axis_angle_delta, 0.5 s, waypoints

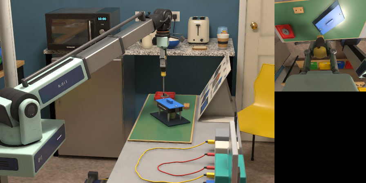R 504 686 277, 1 1 -100, -2 -100 -1, 32. Base. Camera 763 -1479 779, -17 94 -28, 98 17 -2

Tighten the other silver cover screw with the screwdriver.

position: 0.0 -0.1 -1.1; rotation: 0.01 -0.01 -1.00 28.2; gripper: 0.0
base: 0.0 0.0 0.0
